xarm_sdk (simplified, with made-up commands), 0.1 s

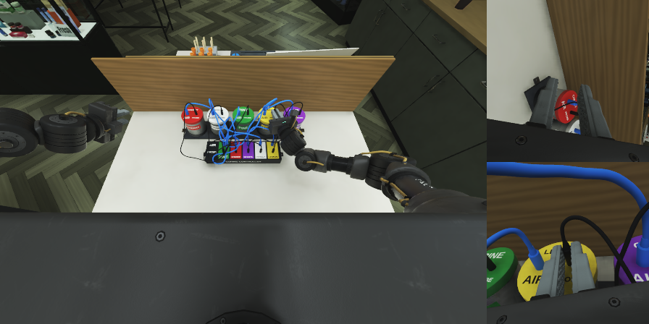R 656 -145 147, 96 21 -18, 21 -98 -1, 10. L 512 421 271, 81 -1 -59, 53 -41 74, 25. Base. Head 0 63. Camera 108 1 705, 46 0 -89, 0 -100 0
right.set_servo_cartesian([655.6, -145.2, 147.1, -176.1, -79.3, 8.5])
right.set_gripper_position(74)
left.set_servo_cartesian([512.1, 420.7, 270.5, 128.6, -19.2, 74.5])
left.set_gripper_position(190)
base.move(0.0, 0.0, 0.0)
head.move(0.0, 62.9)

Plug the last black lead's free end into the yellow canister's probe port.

right.set_servo_cartesian([656.7, -145.0, 125.6, -178.5, -76.6, 10.9])
right.set_gripper_position(1)
left.set_servo_cartesian([511.6, 420.8, 269.4, 128.6, -19.2, 74.5])
